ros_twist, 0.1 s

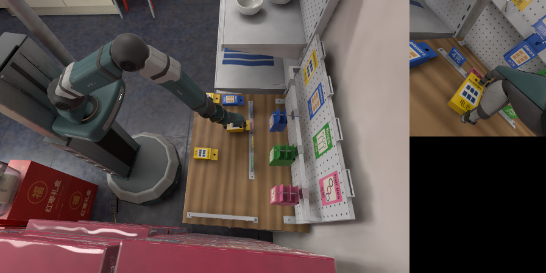R 655 151 58, 6 1 -100, 97 23 6, 52, tips 15 1 125, 15 91 126, 7 44 66. Base. Camera 679 -317 981, -16 38 -91, 97 22 -7

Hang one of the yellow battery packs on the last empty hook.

twist: {linear: {x: 0.052, y: 0.082, z: 0.113}, angular: {x: 0.13, y: -0.93, z: 0.19}}
gripper: {position: 0.037}
thumb: {thumb_x: 0.000, thumb_y: 0.000, thumb_z: 0.000}
index: {index_x: 0.000, index_y: 0.000, index_z: 0.000}
middle: {middle_x: 0.000, middle_y: 0.000, middle_z: 0.000}
cmd_vel: {linear: {x: 0.000, y: 0.000}, angular: {z: 0.00}}
